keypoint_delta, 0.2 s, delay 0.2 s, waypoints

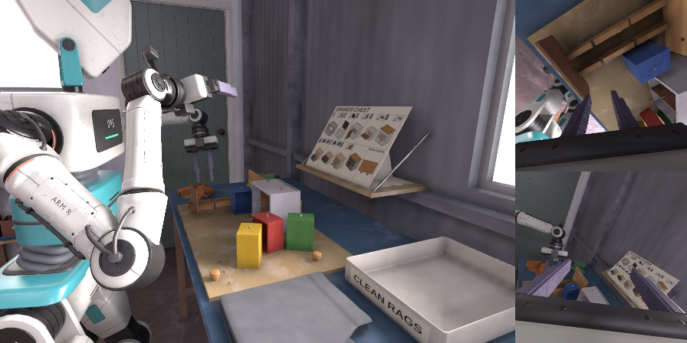R -127 -12 805, 31 7 95, 92 -28 -28, 128. L -210 288 1142, 13 93 -33, 99 -12 4, 42. Base. Camera 448, 0 22 98, 100 0 0

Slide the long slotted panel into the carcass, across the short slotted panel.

R500500500500500500500500499 L431506590505496497509484465 B500500500
